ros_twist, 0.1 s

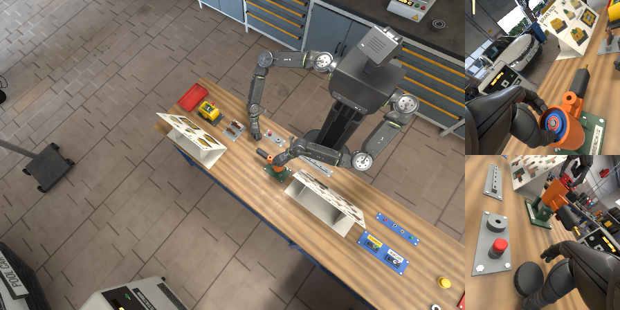R 427 -375 47, 0 1 -100, 70 71 0, 72, tips 13 -3 105, 20 82 105, 5 82 105, -8 34 56, -18 33 50. L 536 -123 180, -2 -1 -100, -87 50 1, 33, tips 12 -16 104, 20 -62 106, 6 -62 105, -9 -34 53, -18 -33 48. Base. Camera 967 95 1548, -20 -31 -93, -65 75 -12

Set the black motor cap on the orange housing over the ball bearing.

right_twist: {linear: {x: 0.001, y: 0.010, z: -0.058}, angular: {x: 0.00, y: 0.00, z: 0.00}}
right_gripper: {position: 0.072}
right_thumb: {thumb_x: 0.000, thumb_y: 0.000, thumb_z: 0.000}
right_index: {index_x: 0.000, index_y: 0.000, index_z: 0.000}
right_middle: {middle_x: 0.000, middle_y: 0.000, middle_z: 0.000}
right_ring: {ring_x: 0.000, ring_y: 0.000, ring_z: 0.000}
right_little: {little_x: 0.000, little_y: 0.000, little_z: 0.000}
left_twist: {linear: {x: 0.000, y: 0.000, z: 0.000}, angular: {x: 0.00, y: 0.00, z: 0.00}}
left_gripper: {position: 0.034}
left_thumb: {thumb_x: 0.000, thumb_y: 0.000, thumb_z: 0.000}
left_index: {index_x: 0.000, index_y: 0.000, index_z: 0.000}
left_middle: {middle_x: 0.000, middle_y: 0.000, middle_z: 0.000}
left_ring: {ring_x: 0.000, ring_y: 0.000, ring_z: 0.013}
left_little: {little_x: 0.000, little_y: 0.000, little_z: 0.000}
cmd_vel: {linear: {x: 0.000, y: 0.000}, angular: {z: 0.00}}
